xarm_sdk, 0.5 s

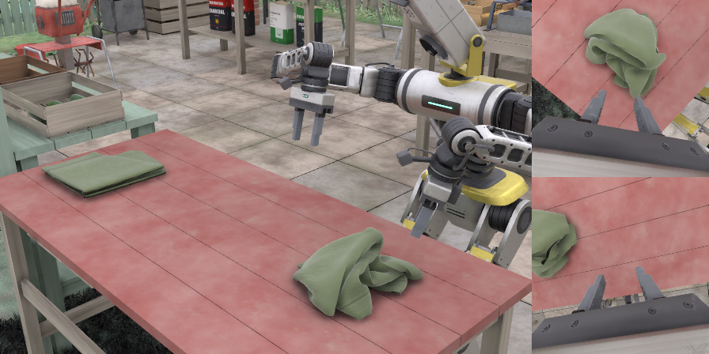R 437 -169 1027, 25 3 -97, 1 -100 -2, 54. L 522 246 969, 16 -28 -95, -86 -51 0, 49. Base. Camera 1529 949 1609, -59 -70 -40, -75 66 -3
right.set_servo_cartesian([437.1, -169.4, 1026.6, -178.5, -14.7, 0.1])
right.set_gripper_position(420)
left.set_servo_cartesian([522.4, 245.8, 969.0, -179.9, -18.7, -59.7])
left.set_gripper_position(381)
base.move(0.0, 0.0, 0.0)

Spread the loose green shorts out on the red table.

right.set_servo_cartesian([437.2, -169.4, 1026.7, -178.5, -14.7, 0.1])
left.set_servo_cartesian([537.6, 257.9, 938.1, -180.2, -19.1, -72.7])
left.set_gripper_position(358)
base.move(0.1, 0.0, 0.0)
